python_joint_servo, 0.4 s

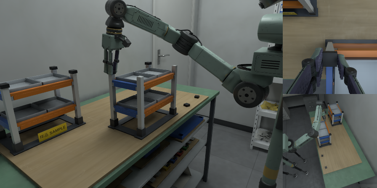R joints 7 120 -79 66 106 -107 64, 734 287 290, 17 0 -99, -1 -100 0, 26. Torso joints 612. Base. Camera 109 910 461, 57 -76 -31, -80 -60 -1
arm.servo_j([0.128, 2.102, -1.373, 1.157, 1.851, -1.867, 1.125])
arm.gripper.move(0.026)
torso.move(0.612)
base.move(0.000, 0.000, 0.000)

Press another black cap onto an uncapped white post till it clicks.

arm.servo_j([0.114, 2.108, -1.372, 1.130, 1.848, -1.884, 1.113])
arm.gripper.move(0.016)
